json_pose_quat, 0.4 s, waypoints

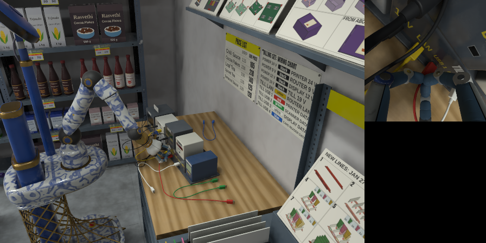R 519 -199 882, 65 -3 -76, 24 -94 24, 0, tips 0 -10 134, 5 2 132, -8 5 134. Base. Camera 46 -1435 1790, 37 81 -46, 90 -43 -2
{"arm": {"position": [0.519, -0.199, 0.882], "rotation": [0.072, 0.925, 0.155, 0.341], "gripper": 0.000, "thumb": [0.000, -0.010, 0.134], "index": [0.005, 0.002, 0.132], "middle": [-0.008, 0.005, 0.134]}, "base": [0.000, 0.000, 0.000]}

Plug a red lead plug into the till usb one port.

{"arm": {"position": [0.528, -0.199, 0.882], "rotation": [0.072, 0.924, 0.156, 0.342], "thumb": [0.000, -0.001, 0.127], "index": [-0.005, -0.003, 0.124], "middle": [0.007, -0.003, 0.123]}}
